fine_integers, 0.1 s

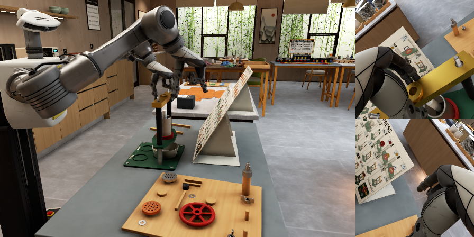R 657 -396 332, 0 0 -100, 94 35 0, 74, tips 9 -10 133, 17 112 134, 6 47 81, -11 44 71. L 591 -174 266, 0 -2 -100, -94 34 -1, 50, tips 13 -18 134, 25 -83 136, 8 -84 135, -11 -45 65. Base. Camera 511 -1221 492, 12 95 -29, 99 -13 -1
65735,-39631,33225,-17921,-25793,34,7399,871,-1038,13293,1663,11225,13415,642,4736,8067,-1072,4356,7124,59120,-17427,26566,18019,-25561,322,4979,1316,-1770,13431,2529,-8338,13576,763,-8400,13525,-1142,-4501,6548,0,0,0

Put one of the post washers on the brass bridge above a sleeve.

65734,-39623,33252,-17924,-25796,42,7336,856,-937,13352,1610,11121,13466,644,4736,8057,-1126,4314,7063,59132,-17420,26562,18020,-25562,319,4986,1307,-1780,13430,2540,-8383,13575,667,-8372,13561,-1083,-4390,7044,-22,2,0
